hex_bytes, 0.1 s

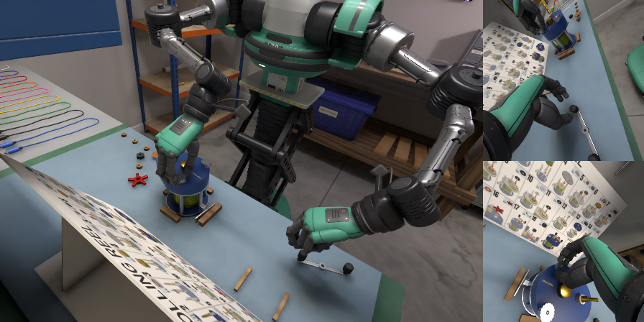R -92 377 417, -1 100 -2, -64 -2 -77, 16, tips 14 30 124, 23 62 124, 6 61 125, -10 41 57, -22 40 52. L 201 442 311, -3 100 1, 97 3 -24, 31, tips 15 -24 124, 24 -70 126, 6 -70 125, -10 -40 66, -22 -39 59. Base. Camera 525, 8 60 79, 99 -12 0

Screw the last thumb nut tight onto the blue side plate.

7FA8018008007F4AA1FD78008008007FF7F47FF800800800800800800800800800800800800800800800AD3800800800800800800800800800800800800800800800800800800
